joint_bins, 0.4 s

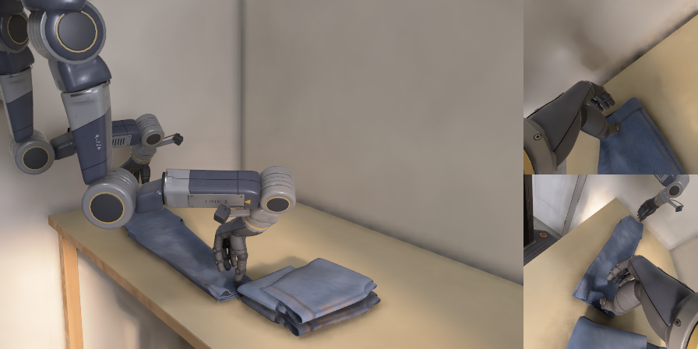R joints 3 16 33 76 27 -111 -118, 378 -246 46, 0 7 -100, 0 100 7, 37, tips 15 21 124, 21 73 126, 4 73 125, -13 74 122, -28 75 109. L joints 32 19 -39 77 -23 -95 94, 456 338 52, 0 -4 -100, 1 -100 4, 36, tips 15 -21 125, 21 -73 125, 4 -72 126, -13 -73 122, -28 -75 109. Torso joints 683. Base. Camera -256 -1179 533, 59 77 -24, 80 -60 1

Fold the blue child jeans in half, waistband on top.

128 128 128 128 128 128 128 98 128 128 128 128 128 128 128 128 128 128 128 128 128 128 128 128 129 129 123 130 131 128 107 128 130 128 128 126 128 128 126 128 128 126 128 128 127 128 128 128 128 128
